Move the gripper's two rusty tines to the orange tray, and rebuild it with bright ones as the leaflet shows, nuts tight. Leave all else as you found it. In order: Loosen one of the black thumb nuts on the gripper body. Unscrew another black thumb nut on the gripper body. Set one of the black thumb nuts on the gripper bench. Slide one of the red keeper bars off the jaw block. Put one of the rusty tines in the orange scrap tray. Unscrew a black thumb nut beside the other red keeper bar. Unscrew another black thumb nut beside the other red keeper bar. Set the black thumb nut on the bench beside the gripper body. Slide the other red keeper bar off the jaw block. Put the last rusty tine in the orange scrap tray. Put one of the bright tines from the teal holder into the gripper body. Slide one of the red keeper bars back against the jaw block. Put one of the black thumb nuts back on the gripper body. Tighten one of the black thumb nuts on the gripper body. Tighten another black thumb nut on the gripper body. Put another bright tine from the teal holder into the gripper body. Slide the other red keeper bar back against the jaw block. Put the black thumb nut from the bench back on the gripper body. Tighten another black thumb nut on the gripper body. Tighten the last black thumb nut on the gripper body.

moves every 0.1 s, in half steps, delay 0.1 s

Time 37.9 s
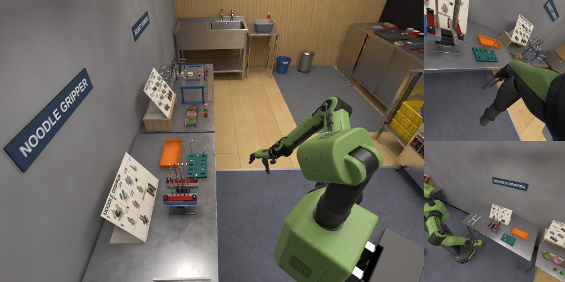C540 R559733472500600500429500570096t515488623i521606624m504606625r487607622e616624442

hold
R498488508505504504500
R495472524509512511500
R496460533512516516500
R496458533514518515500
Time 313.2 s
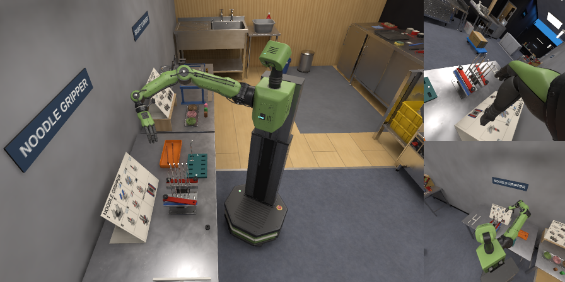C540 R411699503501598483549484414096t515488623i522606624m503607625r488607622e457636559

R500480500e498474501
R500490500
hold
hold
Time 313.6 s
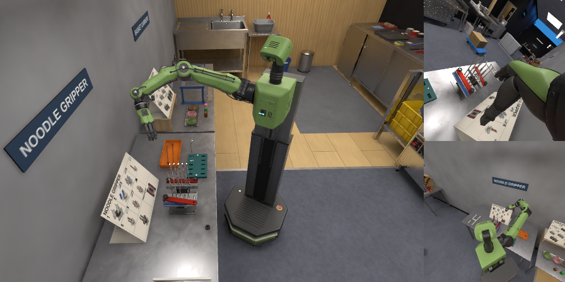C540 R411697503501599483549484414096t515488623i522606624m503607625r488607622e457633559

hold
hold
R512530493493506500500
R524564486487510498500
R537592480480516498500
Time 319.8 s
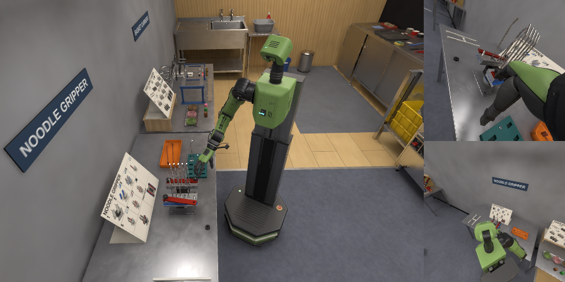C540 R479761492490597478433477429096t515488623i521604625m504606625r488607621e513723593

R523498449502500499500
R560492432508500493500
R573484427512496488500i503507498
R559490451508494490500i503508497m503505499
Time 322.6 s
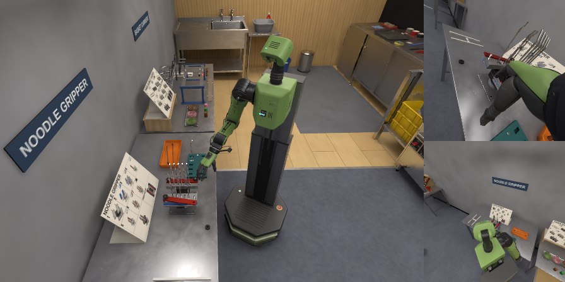C540 R485761488492598480433480429096t515488623i521606624m504607625r487608622e522728587

R459504545r500499500
R484502512i500499500
hold
hold
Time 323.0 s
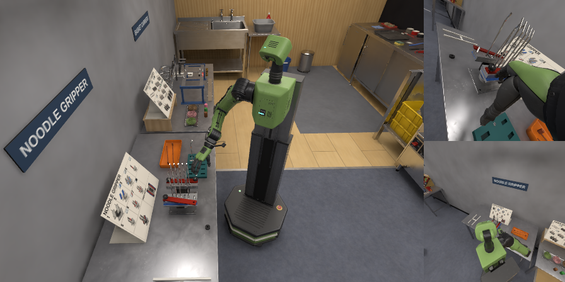C540 R480761494491597479433479429096t515488623i521605624m504607625r488607622e511719596

R489500490498500504500
R483502475
R507502454
R544498437505500497500
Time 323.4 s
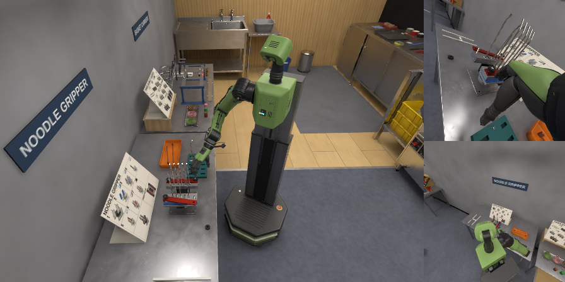C540 R478762490490597478433477429096t515488623i520605624m504607625r487607622e515725590

R568490430508498490500
R571488432511496487500i503509498
R552496467505494492500i502504499m504509499
R525508511498494501500i500501500m502505499r503506499
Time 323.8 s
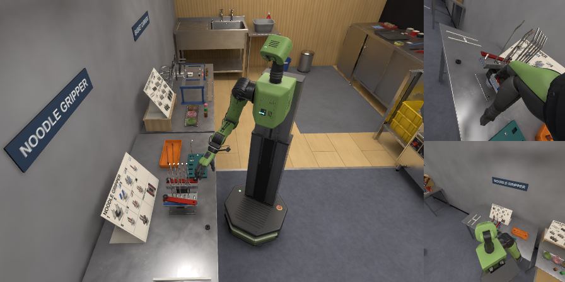C540 R489759481496598483431485429096t515488623i521606624m504605626r485601623e531736573

R481512558495498508500m500501500r502505499
R444508578493502509500r501501500
R432504554493502509500m500499500
R445504514494500506500
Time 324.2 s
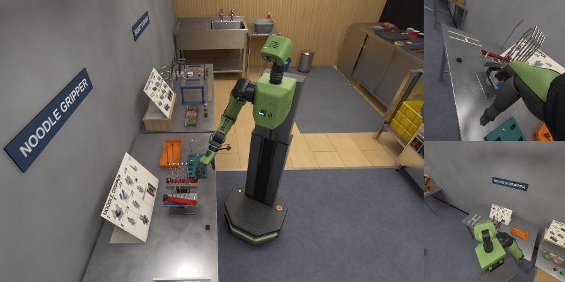C540 R483761491492598479433479429096t515488623i521606624m504607625r488608622e516724592

R489502469499500503500
R535498442503500498500
R566490431509500492500i501500500
R572486429511496487500i505508498
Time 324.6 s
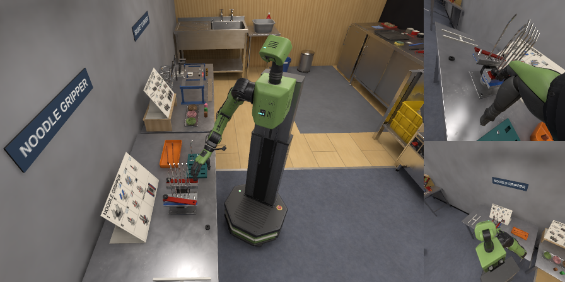C540 R482762486492598480432480430096t515488623i516599626m501603625r488607622e524732581

R557492464507492491500i504506498m503508499
R534506510500492500500i501501500m502506499r503505498
R491510559495496508500m501501500r501505498
R448508582493502509500r500501499
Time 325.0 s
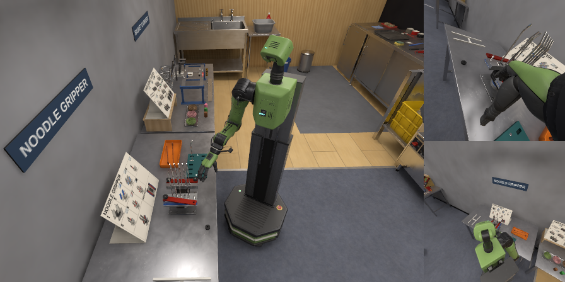C540 R489761485494598482433483428096t515488623i521606624m504607625r487607622e529732582

R432504559495502508500m500499500
R440506517494500506500
R485504471498500504500
R532498444503500498500
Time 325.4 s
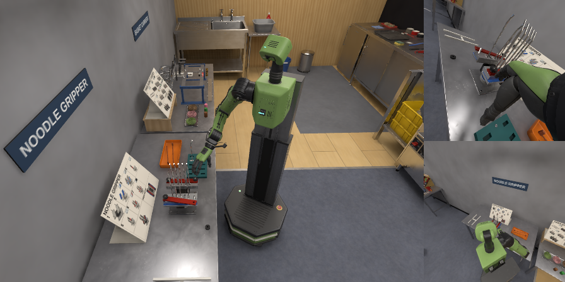C540 R479762491490597478433477429096t515488623i521606624m504606625r487607621e514724592

R564490432509500492500
R570486433511498487500
R551492465507496491500m503506500
R524504513500494500500
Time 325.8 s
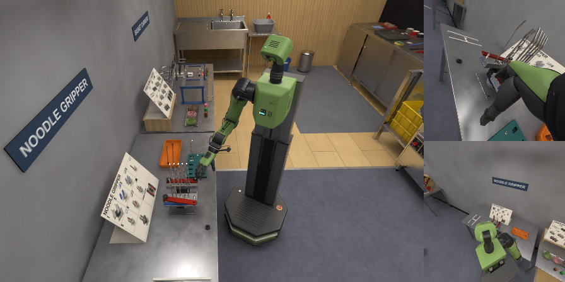C540 R489760481496598483432485429096t515488623i521606624m504605625r486604622e532736574

R487510557495498508500
R456506570493502509500
R463502531
R489502478
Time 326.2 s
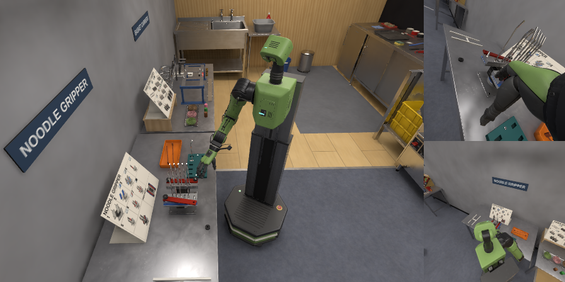C540 R485761491492598480433480428096t515488623i521606624m504607626r487607621e521727589

R513500443502500499500
R522496443505500497500
R521494453506498494500
R519496458505498492500
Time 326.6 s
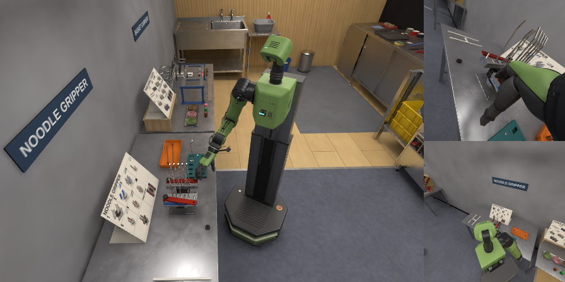C540 R488760481494598482432483428096t515488623i521606624m504606626r486600623e529735576

R522500487502496496500r502508498
R523504523498496501500r502512498
R501506541494498506500r501511498
R470506536495502508500r500502500
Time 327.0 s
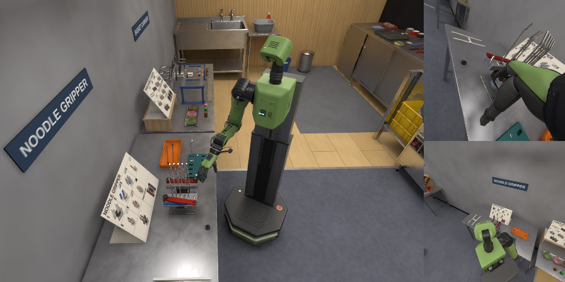C540 R491761482496598482433484427096t515488623i521606624m504606626r488609621e531734579

R472502503r500498500
R494500471503500498500r499496500
R516496453506500494500
R524496453506498494500
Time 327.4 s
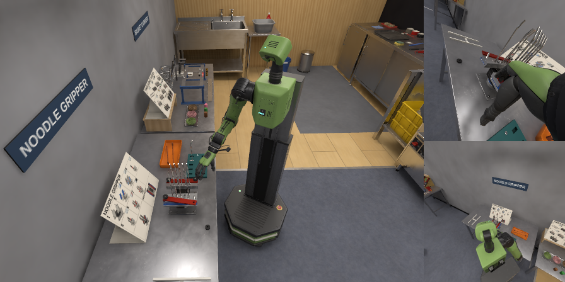C540 R487761483494598482432483428096t515488623i521606624m504604626r486601623e529735576

R524500486502496496500r502508498
R521502527496496500500r502511498
R499506545496498505500
R469504534495502508500r500501500
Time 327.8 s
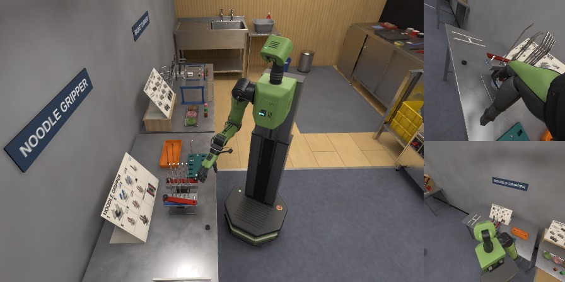C540 R491761482496598482433484427096t515488623i521606624m504606626r488608621e531734580

R470502501r499498501
R494500471503502498500
R515496454506500494500
R521494457506498494500r502503499
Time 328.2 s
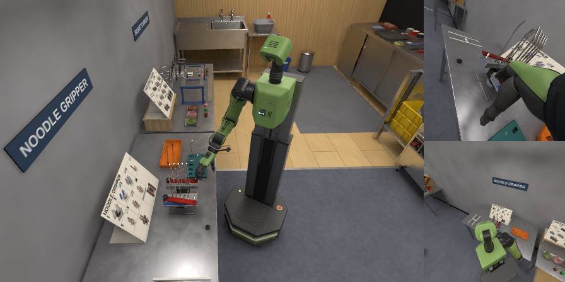C540 R487761482494598482432483429096t515488623i521606624m504604626r485601623e529735576

R508502502502498499500r502508497
R485506560495500508500r503512496
R467508585493500509500r500511496
R460504573r499505499
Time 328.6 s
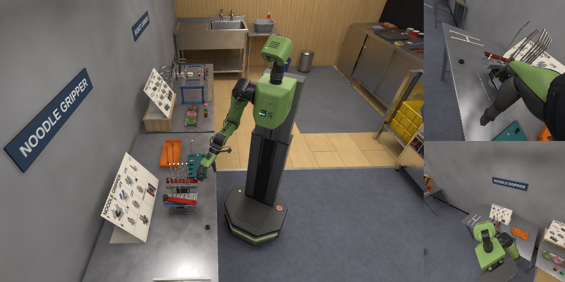C540 R485761489492598481433481429096t515488623i521606624m504607626r489609620e522728588

R466502541r499499501
R480500517r499497501
R491500505r500497501
hold
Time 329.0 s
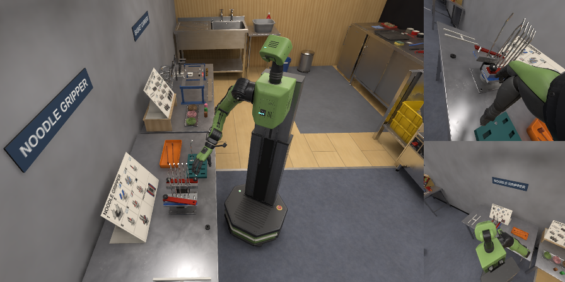C540 R480761495492598480433480429096t515488623i521606624m504607626r487608621e512720596

hold
hold
hold
hold
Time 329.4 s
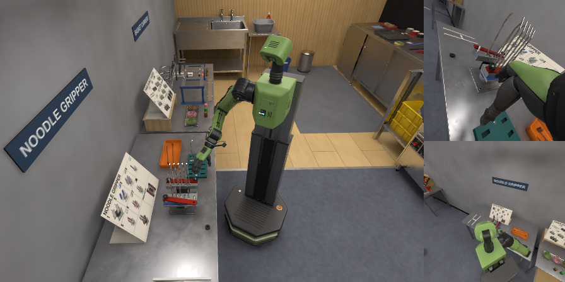C540 R480762495492598480433480429096t515488623i521606624m504607626r488607622e512720596

hold
R499500498
hold
hold
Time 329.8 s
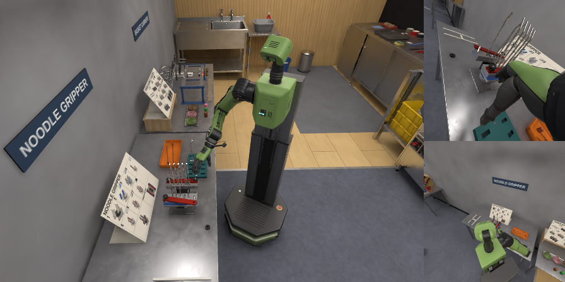C540 R480762495492598480433480429096t515488623i521606624m504607626r488607622e512720596

hold
R522500466
R539498433
R543496423501498497500
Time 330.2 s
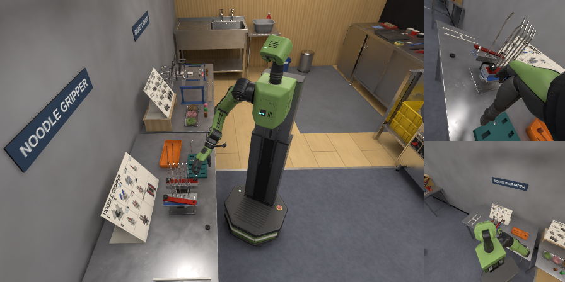C540 R482762491492598480432480429096t515488623i521606624m504607626r488607622e522729587

R530494438504498495500
R523496452506498494500
R520498463505498492500m501503499
R523502496501496497500r502510497
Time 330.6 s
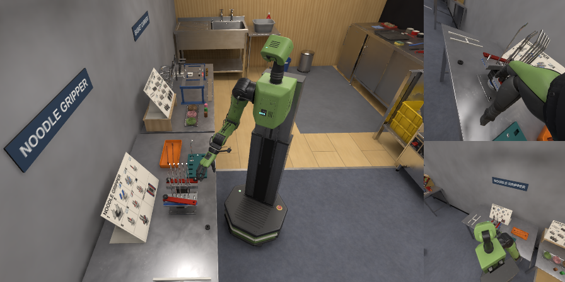C540 R488760480495598483432484428096t515488623i521606624m504606626r487598624e531737572

R520504530497496502500r501513497
R494506545494498506500m499499500r500509497
R467506531495502508500r500501500
R475504496499502503500r500497501
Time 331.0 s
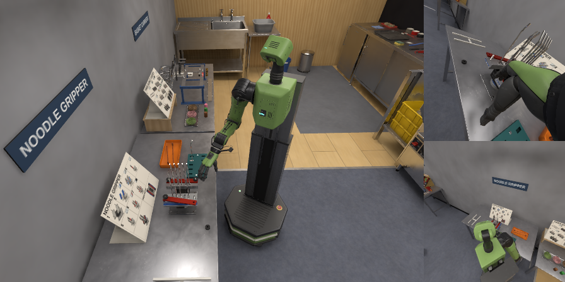C540 R489761485494598480434481428096t515488623i521606624m504607625r488610620e527732582

R499500463505502497500
R518494452506500494500m500502500r500499500
R522496459506498494500
R523500496501496497500r501510497
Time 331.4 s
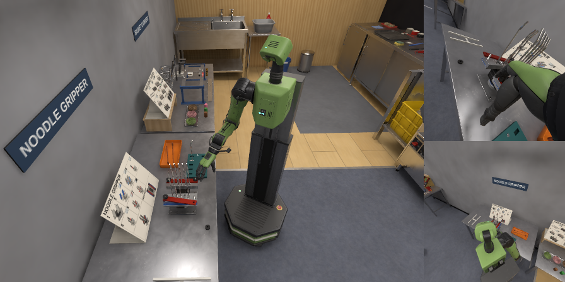C540 R489760479496598483432485428096t515488623i521606624m504606625r487598623e531737572

R518504531497496502500r501512497
R493506546494498506500
R467504531495502508500r500501500
R475502494499502503500r500498501
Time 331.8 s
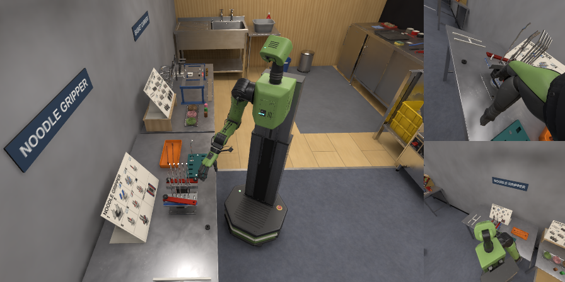C540 R489761485494598480434481428096t515488623i521606624m504606625r488610621e527732582

R499500463505502497500r499497501
R518496452506500494500
R519496461504498495500m500504499r502505499
R504502514500498500500r502510497
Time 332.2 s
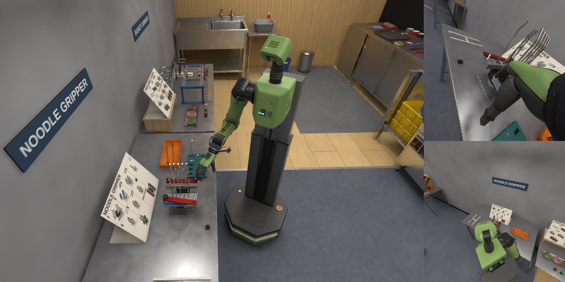C540 R488761480495598483432484428096t515488623i521606624m504606625r486598624e530736573

R483506569495500508500r502513497
R466506583493498509500m500499500r500512496
R460504566r500503499
R468502536498500501500r499498501
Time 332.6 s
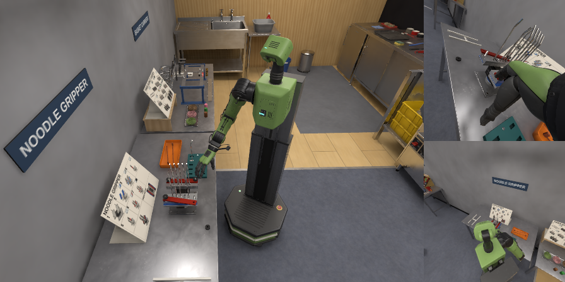C540 R482761493492598479433479428096t515488623i521606624m504606625r488611620e517724593

R481500516r499496501
R493500504
hold
hold
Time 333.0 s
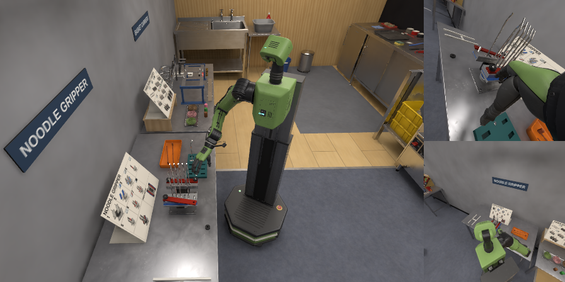C540 R480762495492598480433479429096t515488623i521606624m504606625r487607621e511719596

hold
R521500464
R538500431502500499500
R541496424502500496500
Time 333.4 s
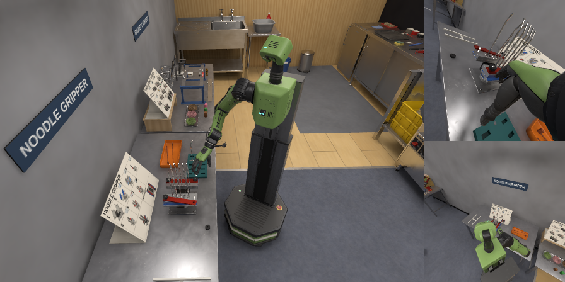C540 R483762489492598480433480429096t515488623i521606624m504606625r487607621e522728587

R532494439504498495500
R523496452506498494500m501504500
R520498463505498492500m501504500r503505499
R525502492501496497500r503511498
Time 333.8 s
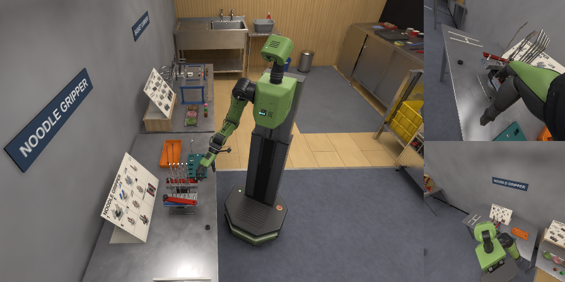C540 R488760480496598483432485428096t515488623i521606624m504606625r485596623e530736572

R524504525497496502500r503514497
R497508541496498505500r502511497
R467506534497502507500r500501500
R473504497499502503500r499497501
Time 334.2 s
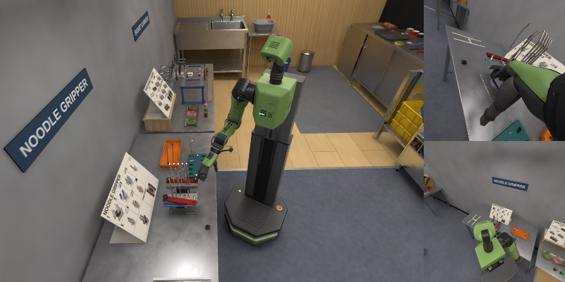C540 R489761484494598481433482428096t515488623i521606624m504607626r489611620e527732582

R498500466503500498500
R518496452506500494500m499502499
R520496460506498494500m499503499
R503502512498498501500r502510497
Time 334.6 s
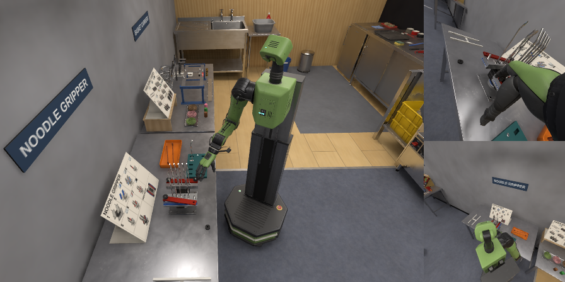C540 R488761480496598483432484429096t515488623i521606624m504606625r486597624e530736573

R481506567493498509500r502513496
R465506586r499513496
R457504569495500503500r500503499
R468502536r500498501
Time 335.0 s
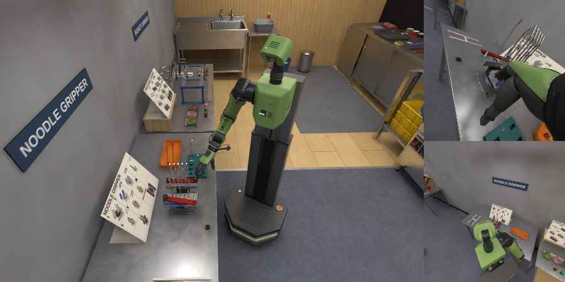C540 R482761493492597479433479429096t515488623i521606624m504606625r488611620e517724593

R482500513r499496502
R495498503
hold
R499500503
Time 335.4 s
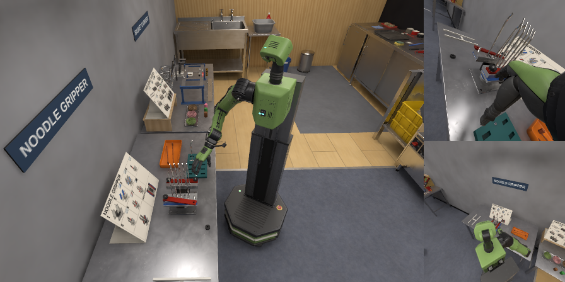C540 R480761495492597479433479429096t515488623i521606624m504606625r487607622e511719596

hold
R503500493
R521500464
R537500434502500499500
